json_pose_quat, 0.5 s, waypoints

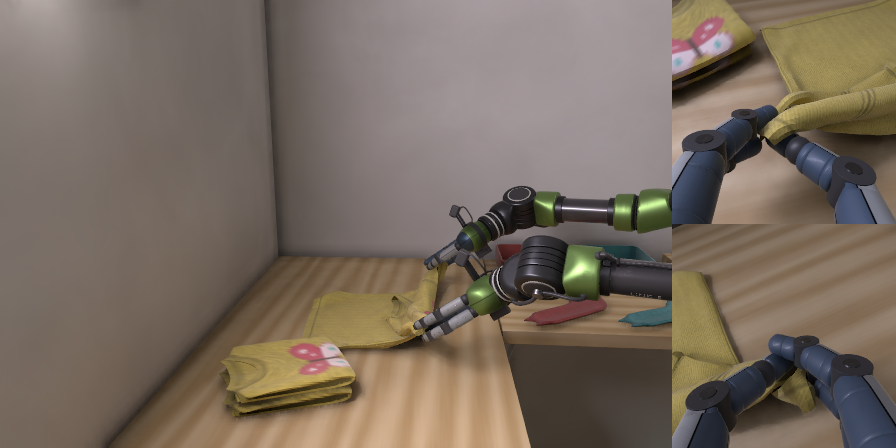R 650 -273 57, 78 -8 -62, -19 -98 -11, 0, tips 0 -1 144, 12 -2 145, -12 7 147. L 598 84 58, 82 0 -57, -10 -98 -15, 0, tips 0 -5 142, 12 -13 151, -12 -23 145. Base. Camera 443 1049 467, 31 -93 -23, -95 -31 -3
{"right": {"position": [0.650, -0.273, 0.057], "rotation": [0.009, -0.892, 0.108, -0.438], "gripper": 0.000, "thumb": [0.000, -0.001, 0.144], "index": [0.012, -0.002, 0.145], "middle": [-0.012, 0.007, 0.147]}, "left": {"position": [0.598, 0.084, 0.058], "rotation": [0.041, -0.882, 0.080, -0.463], "gripper": 0.000, "thumb": [0.000, -0.005, 0.142], "index": [0.012, -0.013, 0.151], "middle": [-0.012, -0.023, 0.145]}, "base": [0.000, 0.000, 0.000]}

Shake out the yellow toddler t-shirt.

{"right": {"position": [0.727, -0.264, 0.128], "rotation": [0.010, -0.893, 0.108, -0.438], "thumb": [0.000, 0.026, 0.126], "index": [0.012, -0.022, 0.132], "middle": [-0.012, -0.019, 0.134]}, "left": {"position": [0.675, 0.094, 0.130], "rotation": [0.042, -0.882, 0.080, -0.463], "gripper": 0.001, "thumb": [0.000, -0.012, 0.138], "index": [0.012, 0.012, 0.140], "middle": [-0.012, -0.023, 0.144]}}
